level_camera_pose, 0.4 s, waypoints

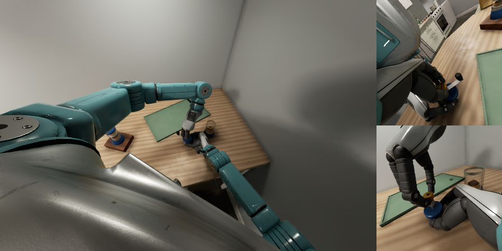R 2 589 335, -77 58 28, 35 0 94, 21, tips 14 21 124, 14 69 125, 6 45 63. L -4 528 337, -6 100 0, 34 2 94, 19, tips 16 -29 124, 24 -62 125, 6 -65 125. Base. Head 30 54. Camera 605, 0 81 59, 100 0 0
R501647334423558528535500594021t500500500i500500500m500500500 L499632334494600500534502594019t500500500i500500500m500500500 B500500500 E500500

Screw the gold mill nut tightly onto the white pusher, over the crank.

R500647334424558528535500594006t502524494i504477493 L499632334494600500534502594026t499503500i500495500m500497500
